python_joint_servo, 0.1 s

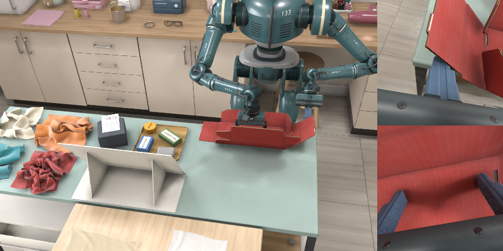R joints 52 15 -63 86 39 -91 56, 513 -47 17, 25 1 -97, 2 -100 0, 100. L joints 18 52 -58 134 -6 -75 72, 414 191 49, 78 0 -62, 0 -100 0, 0. Torso joints 388. Base. Camera 1845 23 1273, -73 -19 -66, -19 98 -6
right.servo_j([0.899, 0.270, -1.107, 1.506, 0.689, -1.593, 0.981])
right.gripper.move(0.100)
left.servo_j([0.318, 0.906, -1.005, 2.336, -0.113, -1.314, 1.259])
left.gripper.move(0.000)
torso.move(0.388)
base.move(0.000, 0.000, 0.000)

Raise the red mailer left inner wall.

right.servo_j([0.890, 0.271, -1.112, 1.491, 0.696, -1.579, 0.967])
left.servo_j([0.414, 0.810, -0.992, 2.372, 0.019, -1.481, 1.180])
torso.move(0.386)
